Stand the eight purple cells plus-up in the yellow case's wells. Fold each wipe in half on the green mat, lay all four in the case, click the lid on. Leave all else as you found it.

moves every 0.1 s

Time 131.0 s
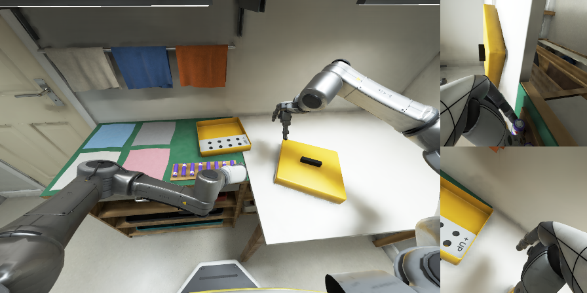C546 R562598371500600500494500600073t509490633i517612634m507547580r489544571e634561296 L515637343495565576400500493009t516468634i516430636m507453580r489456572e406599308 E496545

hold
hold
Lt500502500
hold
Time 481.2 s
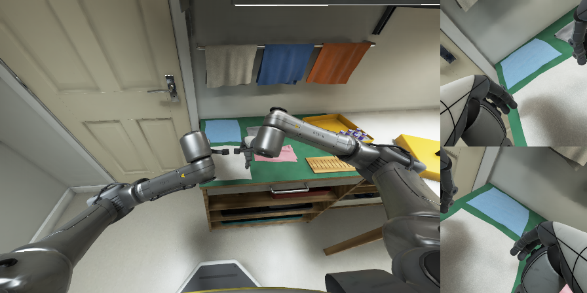C546 R527626352494600503498497600073t511506634i524596636m507596635r488596631e617585308 L486625349503600503509503400072t511493634i525405635m507405635r489404631e413618297 E496545

R500500499 L500500499
R501503498 L501504498
R501508496 L502508496
R503514494 L504514495
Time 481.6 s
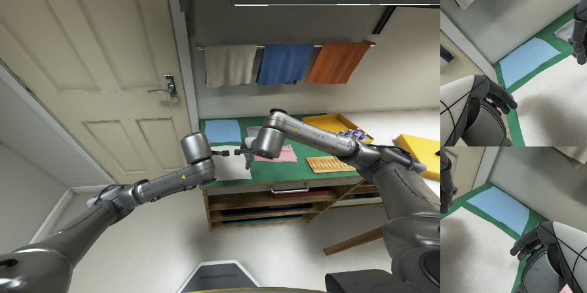C546 R527627351494600503498497600073t511506634i524596636m507596635r488596631e617585307 L486627349503600503510503400072t511493634i525405635m507405635r489404631e413619296 E496545

R504518493 L505518494
R504518493 L505518495
R503516494 L504516495
R501511496 L502511497
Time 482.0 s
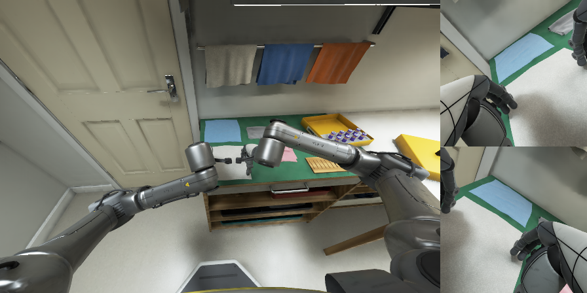C546 R529635349494600503498497600073t511506634i524596636m507596635r488596631e619589304 L488635347503600503509503400072t511493634i525405635m507405635r489404631e413622293 E496545

R500506498 L501507498
R499504499 L500505499
R499504499 L500504499
R499504499 L499504499
